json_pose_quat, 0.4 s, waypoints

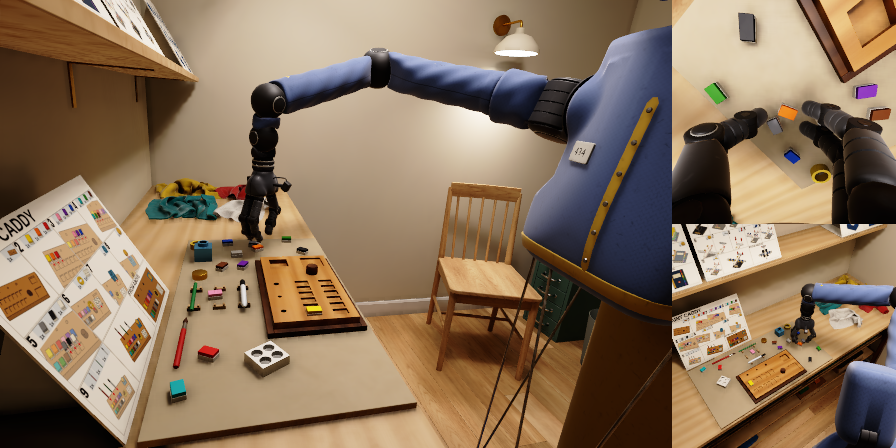R 787 -426 872, 0 0 -100, 54 84 0, 43, tips 0 -33 177, 15 32 178, -15 32 179. Base. Camera 740 645 1237, -15 -94 -30, -99 13 8
{"arm": {"position": [0.787, -0.426, 0.872], "rotation": [0.002, -0.283, -0.959, -0.001], "gripper": 0.043, "thumb": [0.000, -0.033, 0.177], "index": [0.015, 0.032, 0.178], "middle": [-0.015, 0.032, 0.179]}, "base": [0.000, 0.000, 0.000]}

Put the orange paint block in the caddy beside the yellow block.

{"arm": {"position": [0.793, -0.422, 0.832], "middle": [-0.015, 0.032, 0.178]}}
